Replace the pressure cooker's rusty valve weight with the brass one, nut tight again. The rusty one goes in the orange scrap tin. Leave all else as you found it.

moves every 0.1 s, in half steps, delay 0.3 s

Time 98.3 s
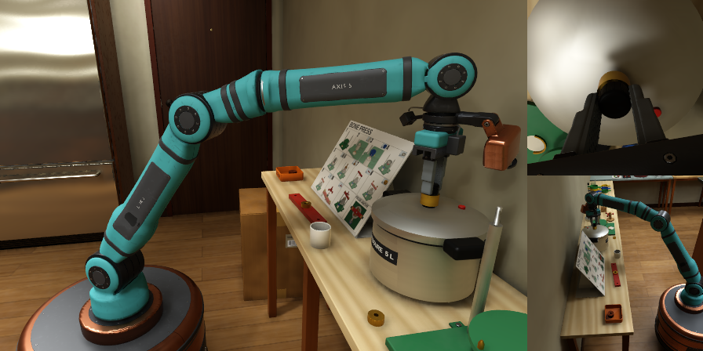C518 R586560421500600500578500563029

R497498500500504500517
hold
hold
hold
R497490500498502499505
R497470500497500498500
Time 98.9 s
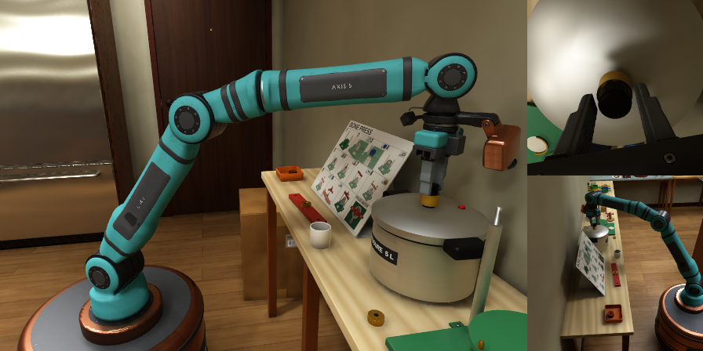C518 R586560421500600500579500561046

R496448499495496494507
R486430502491490486500
R476424504484482478504
R465436508478476470500
R460452510475474465503
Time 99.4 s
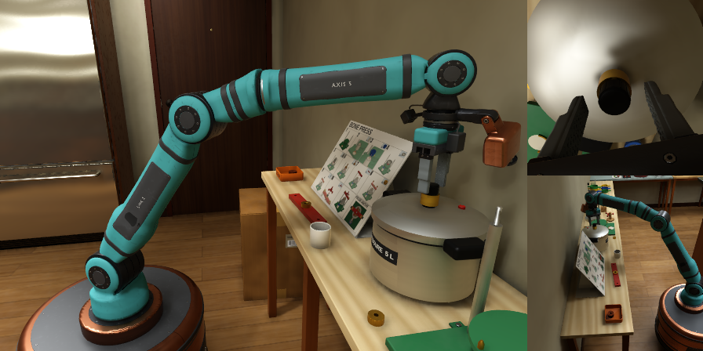C518 R586558421501600499579500561058

R458472512473472462500
R454482512473472462504
R454488514473472460500
R452488514472472461503
R453488515473472460500
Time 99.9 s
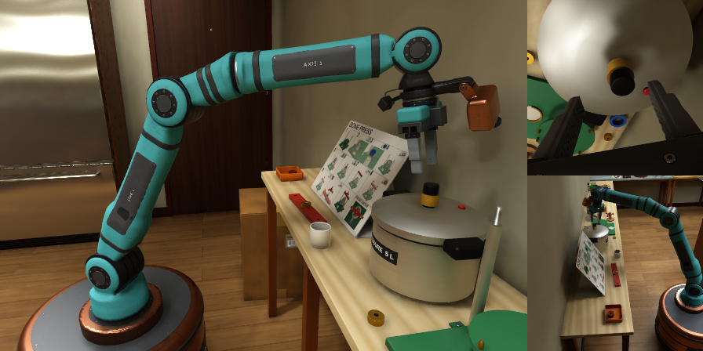C518 R581547422519597488570495571065

R452486516473472462503
R453486516474472461500
R450486516474472463503
R451486517474472462500
R451486518473472463500
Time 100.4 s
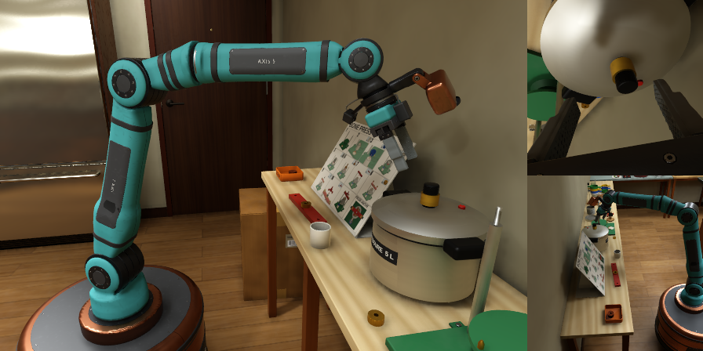C518 R573546424545586478554493584075

R456488516476476468500
R463488512481480472500
R474492508
R484494504494492490503
hold
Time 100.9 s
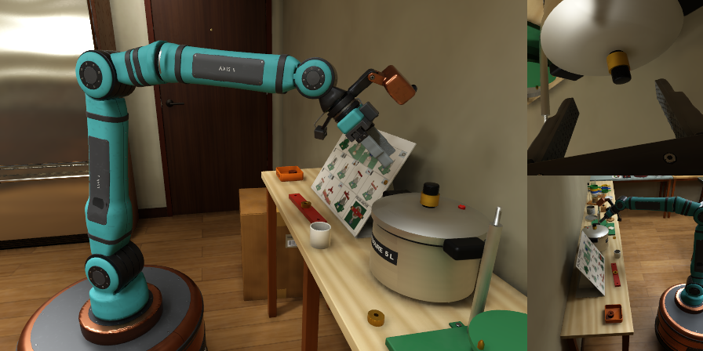C518 R565544427568568475536498593078

hold
hold
hold
hold
hold
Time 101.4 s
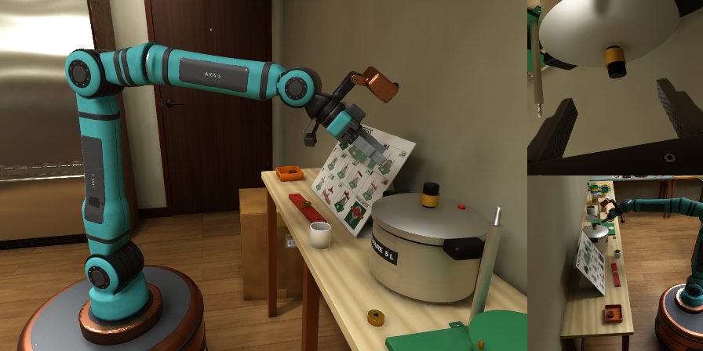C518 R562543428575562476531500595081

hold
hold
hold
hold
hold
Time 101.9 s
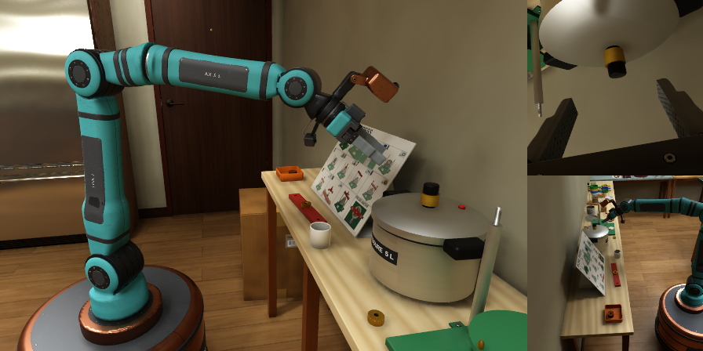C518 R562543428575562476531500595081

hold
hold
hold
hold
hold
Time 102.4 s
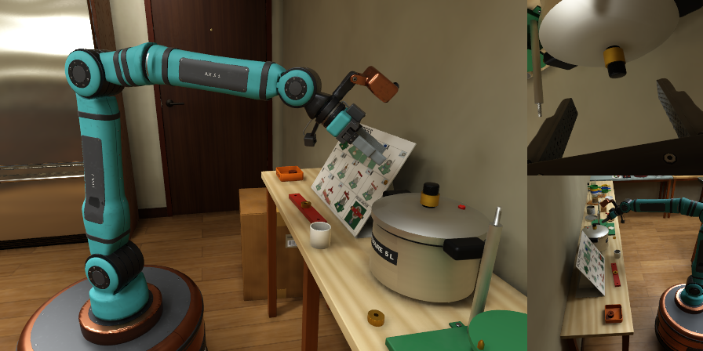C518 R562543428575562476531500595081

done
